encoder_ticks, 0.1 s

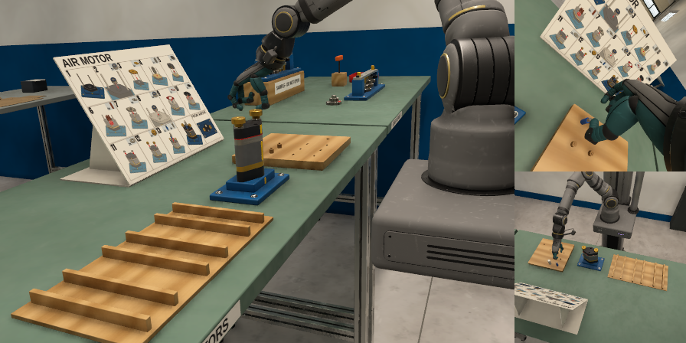R joints 72 35 55 99 -32 26 1, 529 -195 115, -1 1 -100, 99 -12 -1, 21, tips 13 16 91, 14 63 91, 6 37 62. Torso joints 561. Base. Camera 50 783 306, 41 -86 -29, -91 -42 -5
2864,2446,2676,3179,1682,2348,2060,21,13,16,91,14,63,91,6,37,62,561,0,0,2048

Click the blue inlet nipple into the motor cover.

2858,2602,2671,3091,1631,2348,1933,21,13,15,91,14,62,91,6,37,62,561,0,0,2048
